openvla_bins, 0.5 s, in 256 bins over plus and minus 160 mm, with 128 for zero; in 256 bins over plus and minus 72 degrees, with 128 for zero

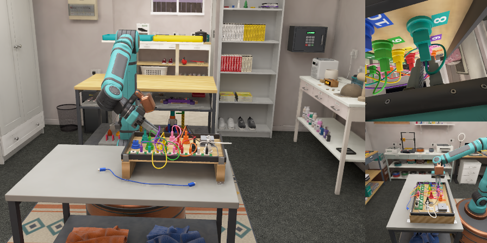R -109 38 1407, 79 59 15, 3 -29 96, 12. Camera 568, 2 -96 -29

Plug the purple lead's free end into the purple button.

127 123 126 128 128 127 0
